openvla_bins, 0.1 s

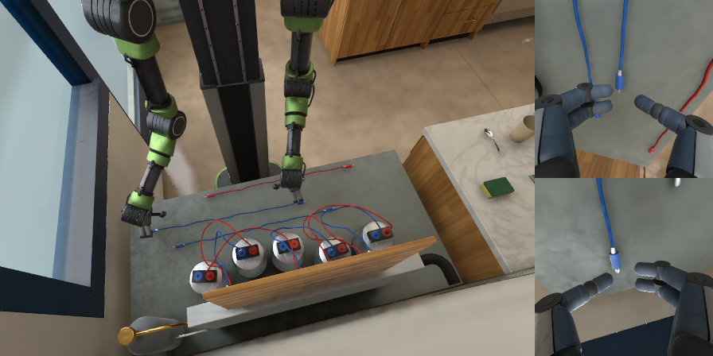R -501 216 1253, -12 64 76, 17 77 -61, 26, tips 0 -22 130, 12 21 130, -12 21 130. L 128 73 1293, 24 56 79, -18 -78 60, 26, tips 0 22 130, 12 -22 130, -12 -21 130. Base. Camera 1250, -3 -46 -89

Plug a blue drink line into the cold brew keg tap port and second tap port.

129 130 136 134 127 128 53 128 128 128 128 128 128 128 128 128 130 135 135 134 127 128 53 128 128 128 128 128 128 128 128 128 128 128 128
